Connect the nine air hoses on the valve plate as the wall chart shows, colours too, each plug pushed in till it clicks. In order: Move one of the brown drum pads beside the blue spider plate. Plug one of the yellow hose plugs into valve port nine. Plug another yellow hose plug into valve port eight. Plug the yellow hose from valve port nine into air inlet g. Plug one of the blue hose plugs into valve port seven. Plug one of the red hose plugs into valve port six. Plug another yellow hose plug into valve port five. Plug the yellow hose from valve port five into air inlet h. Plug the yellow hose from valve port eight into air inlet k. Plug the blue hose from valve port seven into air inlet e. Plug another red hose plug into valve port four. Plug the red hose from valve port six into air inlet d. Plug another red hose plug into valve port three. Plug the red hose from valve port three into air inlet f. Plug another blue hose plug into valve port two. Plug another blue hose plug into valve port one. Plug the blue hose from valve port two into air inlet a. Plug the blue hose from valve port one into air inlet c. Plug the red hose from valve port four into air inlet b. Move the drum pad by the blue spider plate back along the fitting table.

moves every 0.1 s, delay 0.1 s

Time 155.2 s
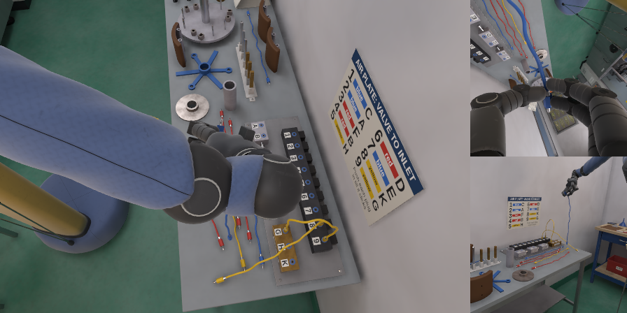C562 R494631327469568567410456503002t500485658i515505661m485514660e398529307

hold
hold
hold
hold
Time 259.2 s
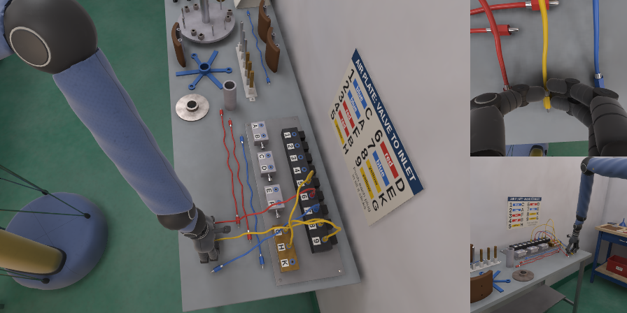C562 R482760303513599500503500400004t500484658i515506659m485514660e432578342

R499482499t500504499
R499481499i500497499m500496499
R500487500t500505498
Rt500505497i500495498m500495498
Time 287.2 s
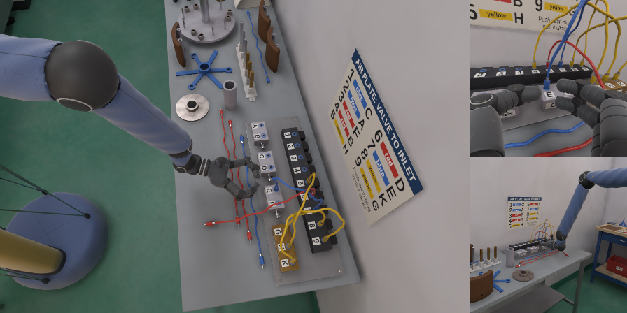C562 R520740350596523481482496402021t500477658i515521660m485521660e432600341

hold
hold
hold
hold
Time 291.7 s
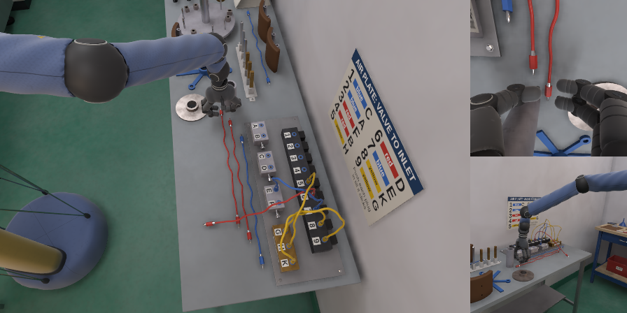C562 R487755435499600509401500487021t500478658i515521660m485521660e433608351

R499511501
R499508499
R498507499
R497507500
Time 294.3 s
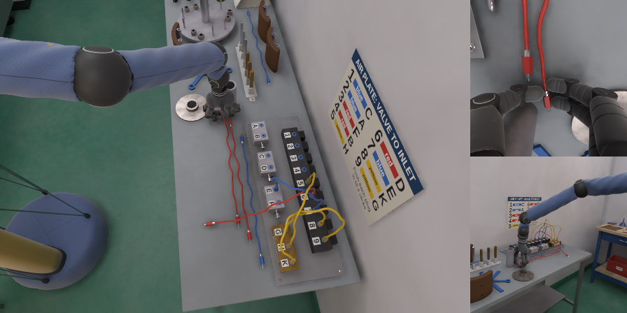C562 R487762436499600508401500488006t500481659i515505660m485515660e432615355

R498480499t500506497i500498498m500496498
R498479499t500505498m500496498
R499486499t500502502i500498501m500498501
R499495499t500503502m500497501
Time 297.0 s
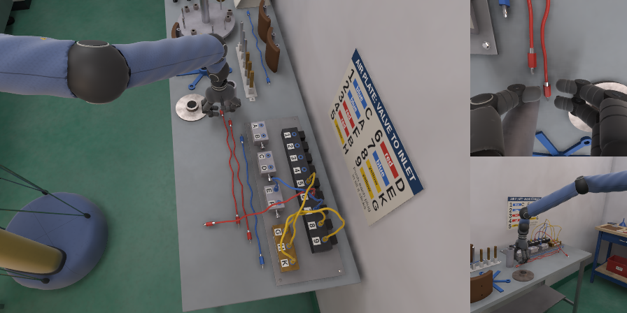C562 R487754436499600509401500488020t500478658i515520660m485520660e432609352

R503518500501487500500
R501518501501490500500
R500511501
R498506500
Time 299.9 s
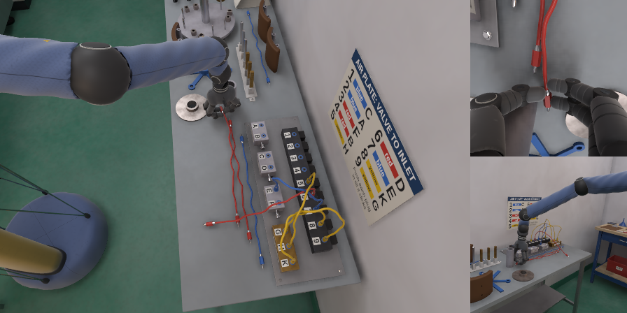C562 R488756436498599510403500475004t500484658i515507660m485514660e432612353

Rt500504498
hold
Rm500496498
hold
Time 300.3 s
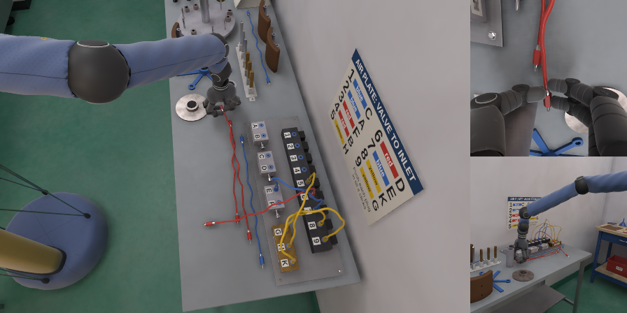C562 R488754436497599510403500475004t500484658i515507660m485514660e432610353

R497496499
R491485496
R484474493499500499500
R474472489499499498500t500505498m500495498
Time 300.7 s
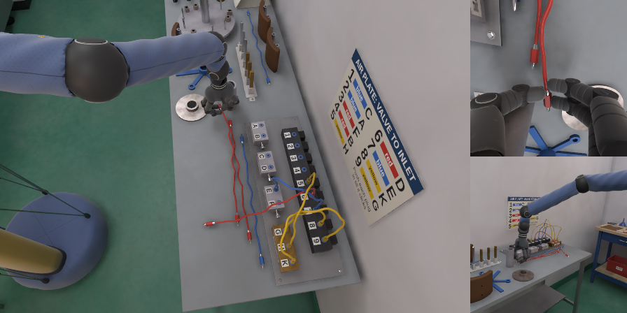C562 R485750435498600510403500475004t500484658i515507660m485514660e433607351

R465478486499499499500i500495497
R460482485499499499500t500506497i500494497m500494497
R459484484499499499500t500507496i500493496m500493496
R458485484499499499500t500507497i500494497m500494497
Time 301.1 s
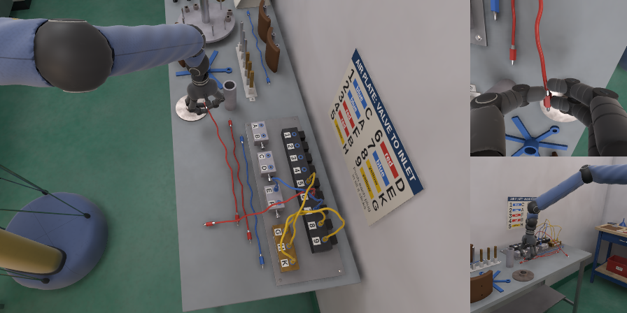C562 R470742430501600508404503473003t500484658i515506660m485514660e433591344

R457485484499499499500t500507496m500493496e497477487
R456485484499499499500t500507497m500494497e497481488
R456485484499499499500t500507496i500494496m500493497
R455485484499499498500t500508496i500493496m500492497
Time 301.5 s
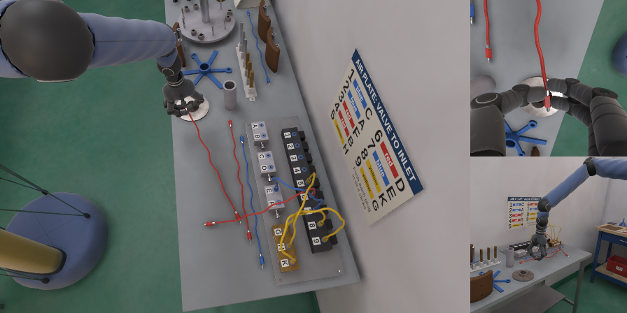C562 R452736424504600506404506472003t500485658i515506660m485514660e431578338

R453485487499498497500
R452483494499497495500t500505498i500496498m500495498
R455483503499495493500i500496498
R471488521500493489500t500506497i500495497m500494497
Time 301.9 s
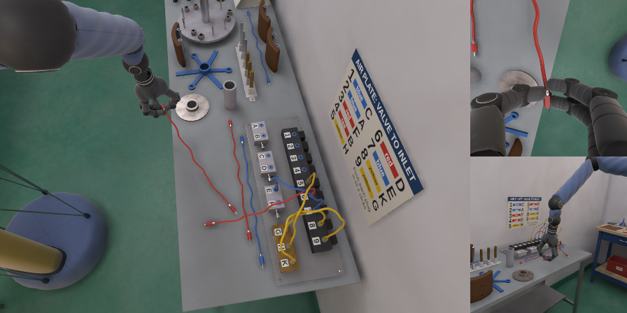C562 R432729420511599506406512468003t500485659i515506661m485513661e430570335

R492493538502491486500t500507496i500494496m500493496
R510498544502490486500t500508496i500493496m500492496
R523501542501491487500t500509495i500492496
R535502532500491486500t500510494i500492495m500491495
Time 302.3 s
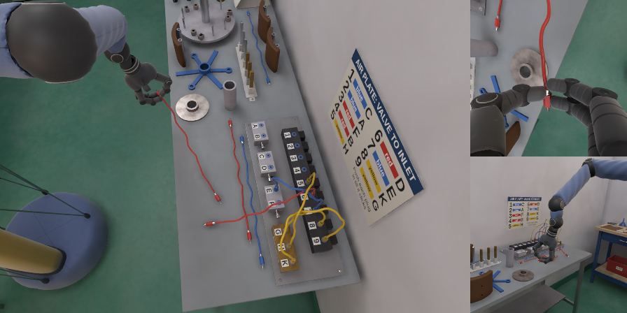C562 R431727436529595510415531457002t500485659i515506660m485513661e432581340

R542502521500491485500
R547502508499491485500
R548501497498491485500
R548501488497492486500
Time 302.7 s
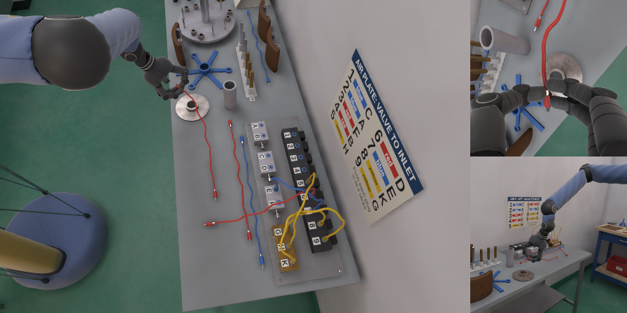C562 R451729444546588514430545445002t500485659i515505660m485513661e433590343

R548502482497493487500
R548501477497494488500
R546501474497494489500
R545500473496494490500
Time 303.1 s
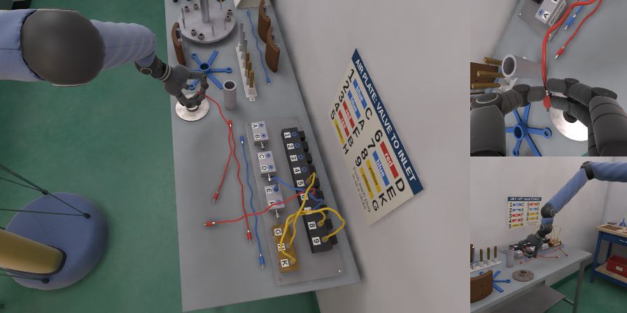C562 R472730436560579514445553436002t500485659i515505660m485513661e432585342

R544500472495495490500
R545500471495496490500
R544499471494497491500
R544498471493498491500
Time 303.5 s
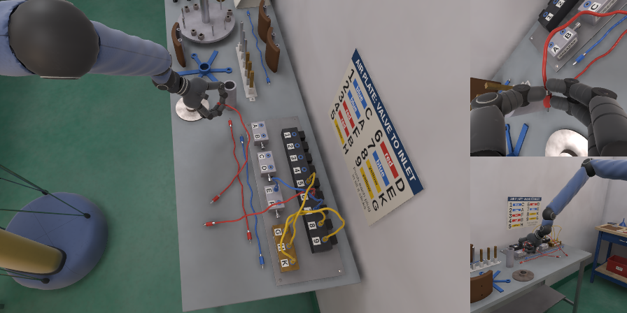C562 R492731424569571512457554428002t500485659i515505660m485513661e432580341

R544498471492498490500
R543497471491499490500
R543497471490500491500
R542496471489502491500
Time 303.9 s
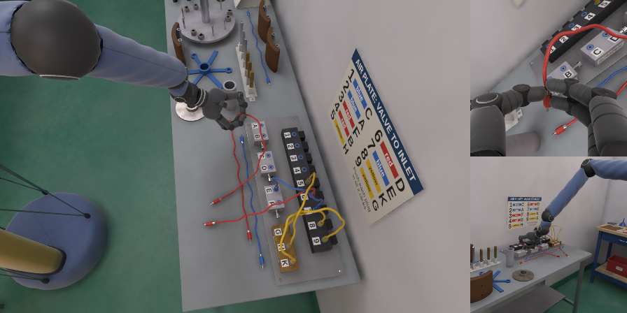C562 R512731411578562505466549420002t500485659i515505660m485513661e432581341

R541495471487504491500
R541495471486505491500
R541495471485506491500
R541496469484507490500
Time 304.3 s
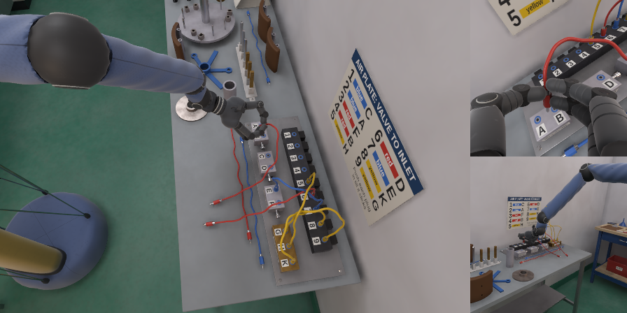C562 R531729399585552490467537413002t500485659i515505660m485513661e433588343

R540497469484506490500
R538500468484505489500
R535503467485504489500
R529510468487501488500
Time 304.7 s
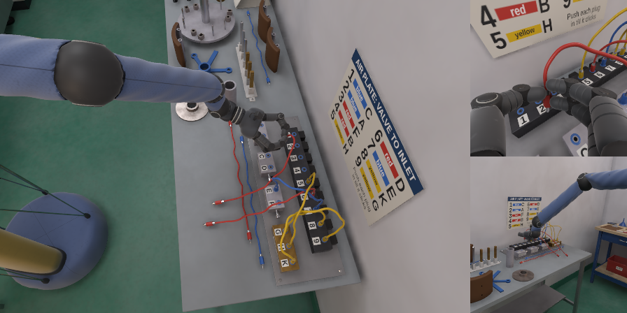C562 R548729385589535472463521409002t500485659i515505660m485513660e433604346

R524516468488498488500e494546511
R519519470490496490500e493544509
R517517477494495492500
R516513480497497495500
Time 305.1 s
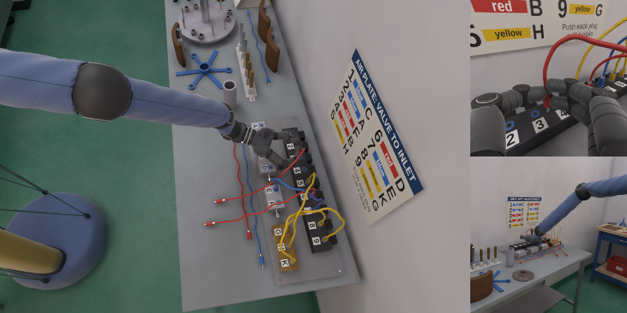C562 R560736372594517470468511406002t500485659i515505660m485513660e431620349

R515506486499498498500
R509501492
hold
R498498499500500500500t500509495i500494497m500492496
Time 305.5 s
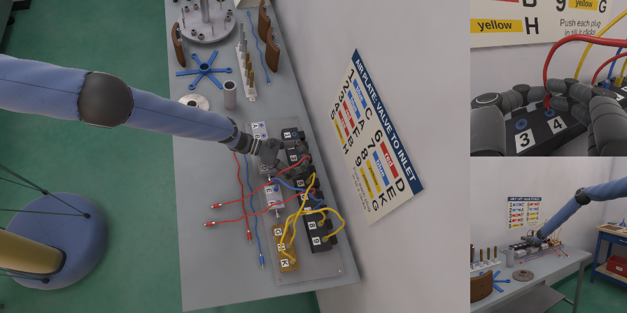C562 R565740367595513472470510405002t500485659i515505660m485513660e429627350

Rt500506497i500496498m500494498
Rt500505497m500495498
hold
R499500498499500500500i500496498
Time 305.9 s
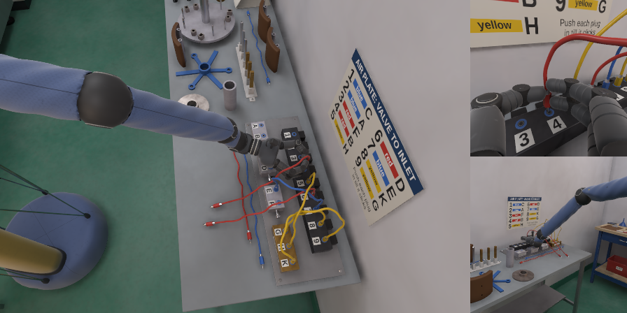C562 R565740367595513472470510405002t500484659i515505660m485513661e429628350

R500502497498500499500
R500502497498500499500
R501500498
R500500499
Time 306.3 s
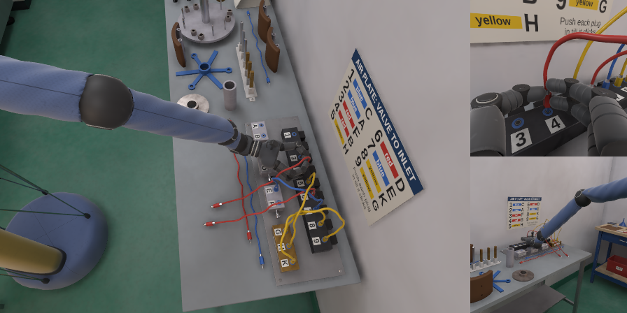C562 R566741366595512471470507405002t500484659i515505660m485513661e428631351

R499501499
R499500498
R499500498
hold
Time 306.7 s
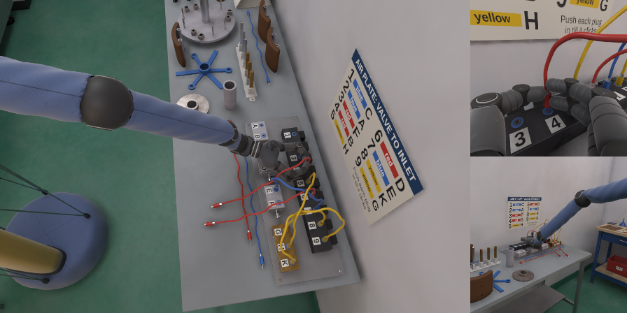C562 R566742366595512471470507405002t500484659i515505660m485512661e428632351

R499500499t500506497
R499501499t500507496i500495497m500494497
R498502499t500508496i500494497
R498502499t500509495i500494496m500493496
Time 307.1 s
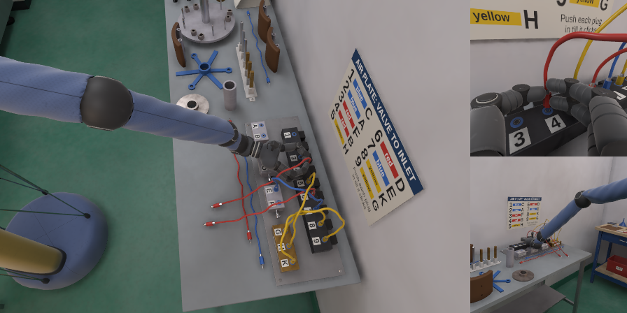C562 R566743366595512471470508405002t500484659i515505660m485512660e428632351

Rt500510495i500493496m500492496
Rt500510494i500492495
hold
hold
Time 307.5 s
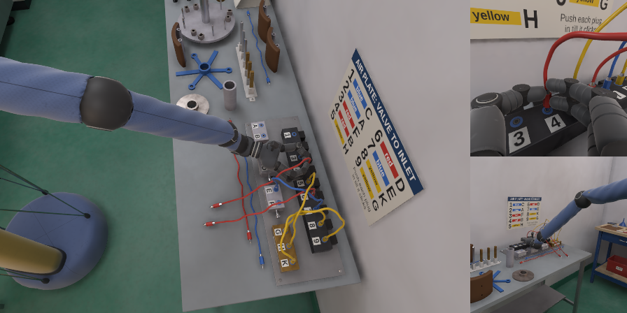C562 R566743366595512471470508405002t500485659i515505660m485512660e427633351

hold
hold
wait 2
R498503499t500512493i500491495m500490495
R497505499500500501500t500518488i500486491m500485492
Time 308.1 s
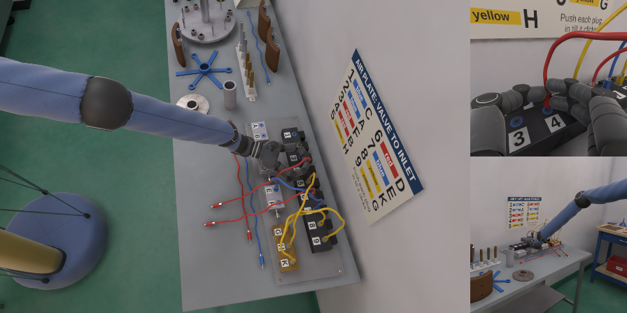C562 R566743366595512471470508405002t500485659i515505660m485512660e427633351

R497507499500500502500t500519487i500485490m500484491
R497508499500500502500
R496511500500499502500
R495513500500499503500
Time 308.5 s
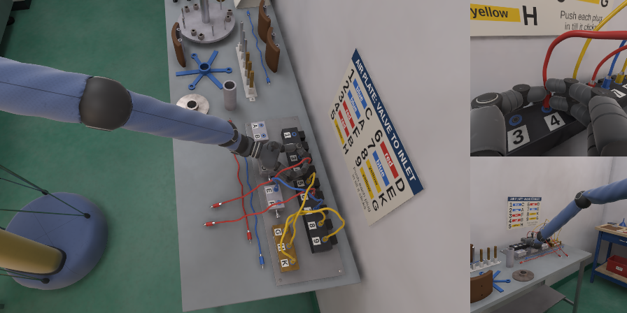C562 R566744366595514471470507405001t500485659i515505660m485512660e427633351

R495513500
hold
hold
R496509500t500517489i500487492m500486492
R497505500t500515491i500489493m500488493
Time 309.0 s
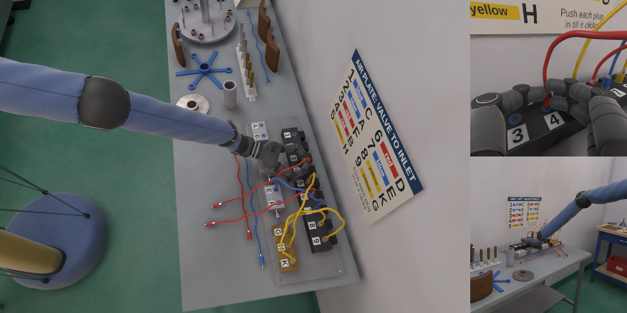C562 R566744366595515472470507405001t500485659i515505660m485512660e427634351

R498501499499500499500t500514492i500490494m500489494
R498497499499500496500t500513492m500490494
R496493499t500512493i500491495m500490495
R495491499
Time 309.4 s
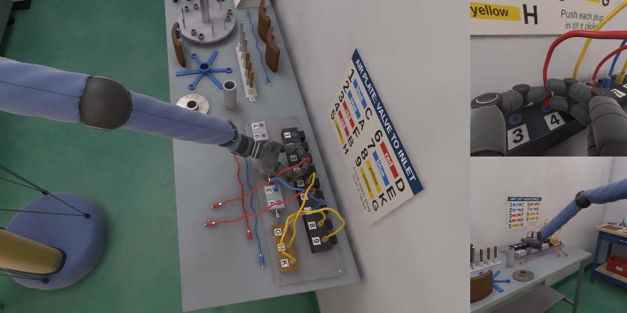C562 R566744366595513472471507405001t500485659i515505660m485512660e427633351

R496491499t500510494i500492495m500492495
Rt500511494m500491495
hold
R497498499t500510495i500493496m500492496
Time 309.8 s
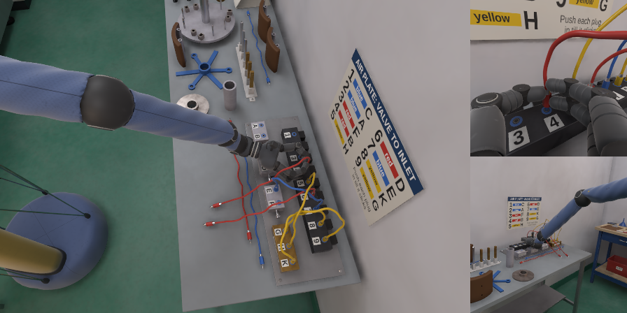C562 R566742366595512472471507405001t500485659i515505660m485512661e428630350

Rt500507496i500495497m500494497
Rm500495497
Rt500506497
Rt500507496m500494497
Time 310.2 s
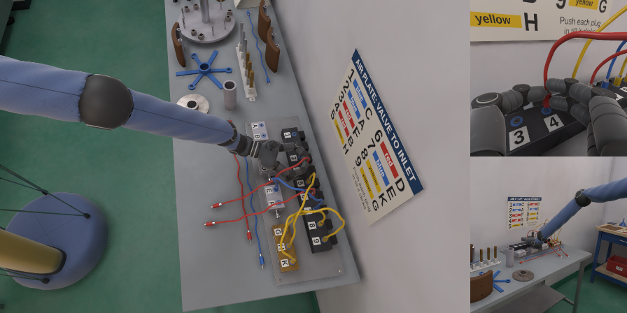C562 R565741366595512472471507405002t500485660i515505661m485512661e428630350

R498497500499500501500t500508496i500494497
R498495501499500502500t500509495i500493496m500493496
Rt500508496i500494497m500493497
R500498499t500506496i500495497m500495497
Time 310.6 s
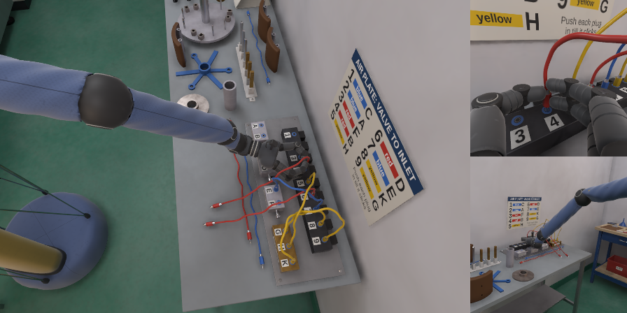C562 R565741366595513472471506405001t500485660i515505661m485512661e429629350

R500500499
R500500499
R499500498
R499501498
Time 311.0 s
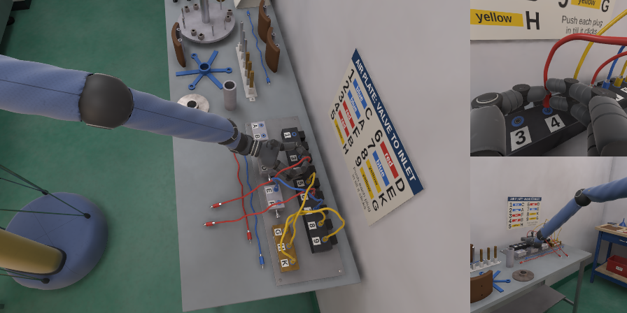C562 R566742366595514472471506405002t500484660i515505661m485512661e428630350

Rt500507496m500494497
R498502499t500508495i500494496
R498503499t500509495i500493496m500493497
R497504499t500510494m500492496
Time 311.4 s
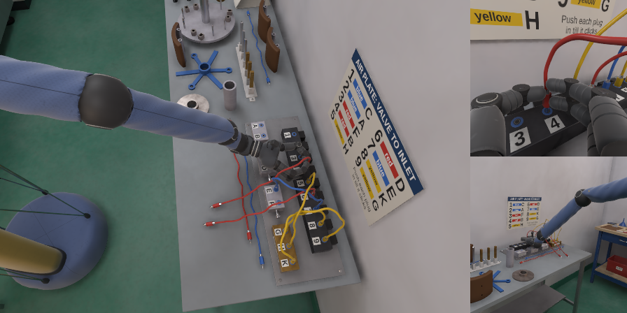C562 R566742366595513472471506405002t500484660i515505661m485512660e428631351

Rt500511494i500492495
Rm500491496
hold
R497504500
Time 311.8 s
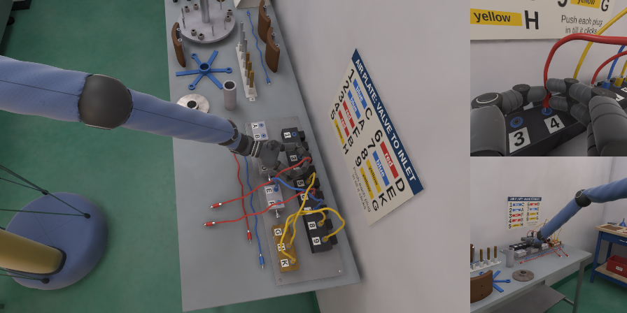C562 R566742366595513472471506405001t500485660i515505661m485512660e428631351

hold
hold
R497497499
R496493499
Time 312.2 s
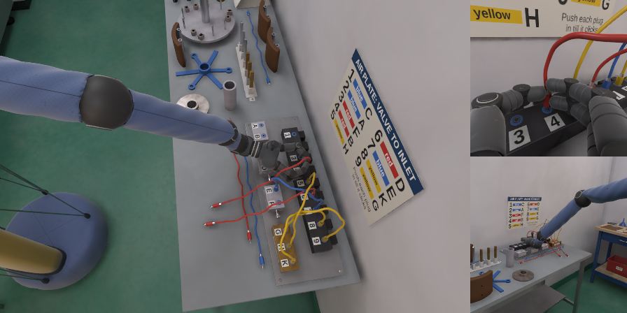C562 R566743366595514472471506405001t500485660i515505661m485512661e428631351

R496490499t500510494m500492495
R496490499t500507496i500495497m500494496
R497492499t500506496m500495497
hold
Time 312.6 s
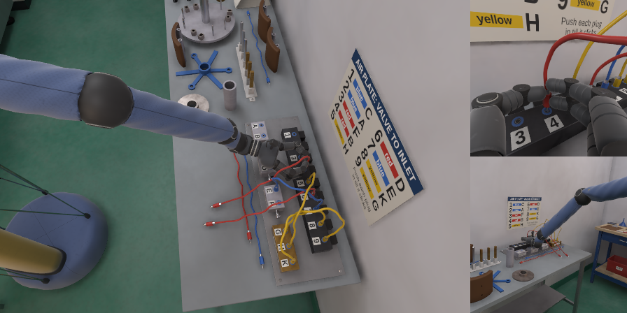C562 R565740366595514472471506405001t500485660i515505661m485512661e429627350

hold
R499498499
R499498499
R500499499499500498500
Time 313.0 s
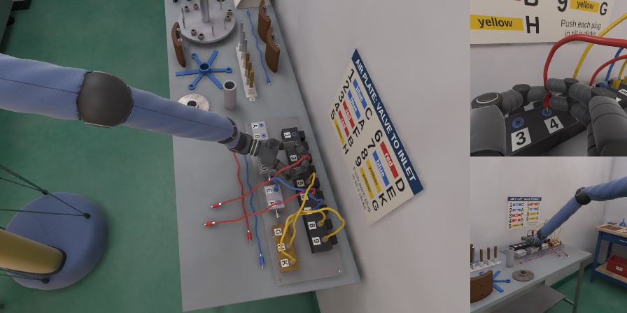C562 R565740366595514472471506405002t500485660i515505661m485512661e429627350

R500501499499500497500
R500502500500500498500t500507496m500494497
R501500498m500495497
R500501498
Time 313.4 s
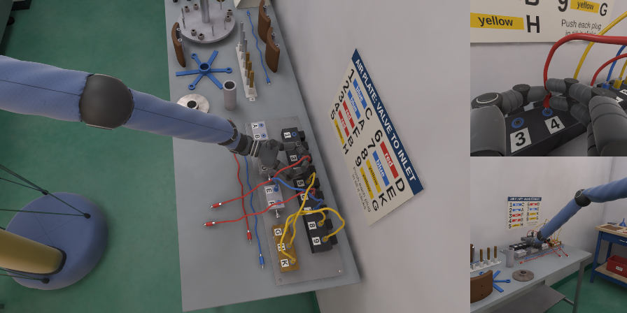C562 R566741366595511471471506405001t500485660i515505661m485512661e428630351

R499500498
R499500499
R499500499
R498500499
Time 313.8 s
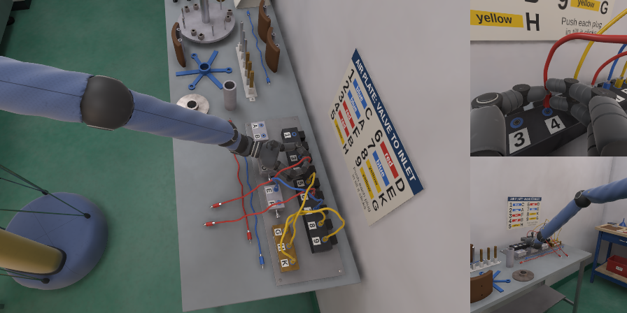C562 R566742366595511471471506405002t500485660i515505661m485512661e428632351

R498500498
R498501498
R498502499m500494497
Rt500508496i500494497m500493497
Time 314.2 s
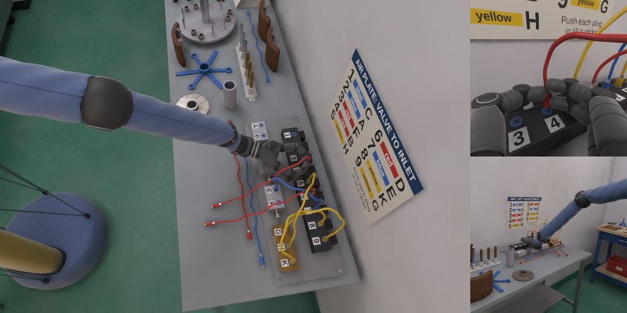C562 R566742366595511471471506405002t500485660i515505661m485512661e428633351

Rt500509495i500493496
Rt500510494m500492496
Rt500511493i500492495m500491495
R498500499
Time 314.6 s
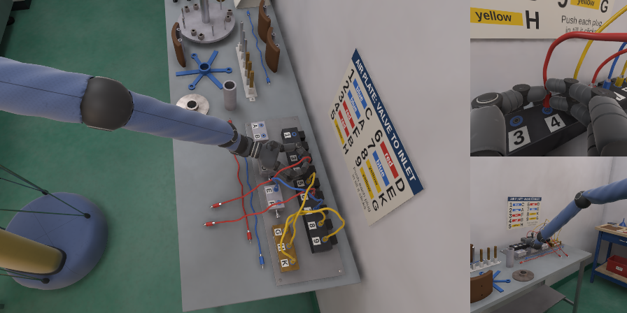C562 R566743366595511471471506405001t500485660i515505661m485512661e427633351

R497497499
R496494499
R496491499t500510495i500493496m500492496
R496490500t500507496i500495497m500494497
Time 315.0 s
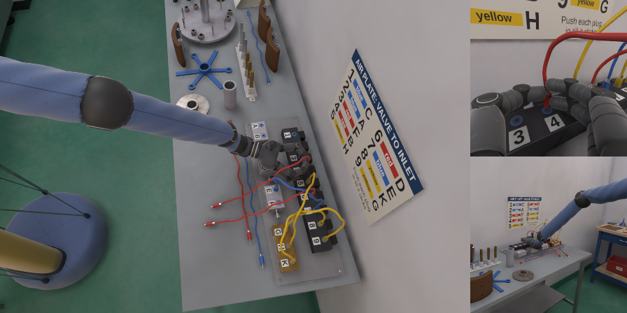C562 R566742366595511472471506404001t500485660i515504660m485512661e428631351

R497492500t500506497i500496498m500495498
hold
hold
hold
